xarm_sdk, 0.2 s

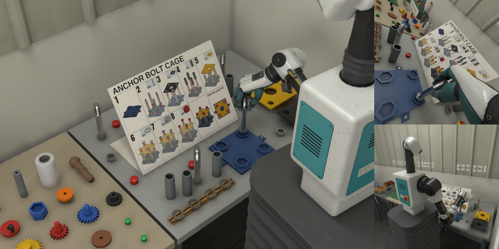R 500 -156 137, 11 9 -99, 59 80 13, 10, tips 16 39 125, 21 65 127, 4 63 128, -10 40 66, -21 39 60. Base. Camera -537 709 1237, 64 -39 -66, -54 -84 -2
arm.set_servo_cartesian([500.1, -155.8, 137.3, 172.2, 1.9, 143.3])
arm.set_gripper_position(92)
arm.move_thumb(16.2, 38.6, 125.1)
arm.move_index(21.2, 65.2, 127.0)
arm.move_middle(4.1, 62.9, 128.0)
arm.move_ring(-10.2, 40.4, 66.0)
arm.move_little(-21.2, 39.2, 59.7)
base.move(0.0, 0.0, 0.0)

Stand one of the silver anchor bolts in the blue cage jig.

arm.set_servo_cartesian([500.3, -156.3, 138.1, 172.2, 2.4, 144.8])
arm.set_gripper_position(0)
arm.move_thumb(14.7, 67.5, 112.3)
arm.move_index(20.5, 51.9, 123.5)
arm.move_middle(4.8, 48.8, 121.7)
arm.move_ring(-10.3, 40.4, 66.1)
arm.move_little(-21.6, 39.4, 59.7)
